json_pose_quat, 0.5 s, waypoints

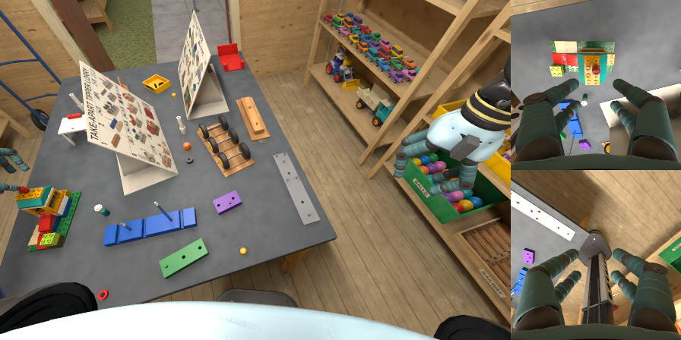R 364 -289 1127, -7 4 -100, -54 -84 0, 46, tips 19 -31 131, 19 31 131, -19 31 131, -19 -31 131. L 369 667 993, 2 -9 -100, 98 22 0, 46, tips 19 31 131, 19 -31 131, -19 -31 131, -19 31 131. Base. Head 4 56. Camera 124 7 1467, 56 4 -83, 7 -100 0
{"right": {"position": [0.364, -0.289, 1.127], "rotation": [0.011, -0.959, 0.281, 0.038], "gripper": 0.046, "thumb": [0.019, -0.031, 0.131], "index": [0.019, 0.031, 0.131], "middle": [-0.019, 0.031, 0.131], "ring": [-0.019, -0.031, 0.131]}, "left": {"position": [0.369, 0.667, 0.993], "rotation": [0.036, 0.625, 0.779, -0.027], "gripper": 0.046, "thumb": [0.019, 0.031, 0.131], "index": [0.019, -0.031, 0.131], "middle": [-0.019, -0.031, 0.131], "ring": [-0.019, 0.031, 0.131]}, "base": [0.000, 0.000, 0.000], "head": [0.072, 0.978]}

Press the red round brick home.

{"right": {"position": [0.363, -0.289, 1.127], "rotation": [0.012, -0.959, 0.281, 0.039], "ring": [-0.019, -0.031, 0.130]}, "left": {"position": [0.369, 0.666, 0.975], "gripper": 0.019, "thumb": [0.019, 0.017, 0.131], "index": [0.019, -0.018, 0.131], "middle": [-0.019, -0.017, 0.131], "ring": [-0.019, 0.018, 0.131]}}
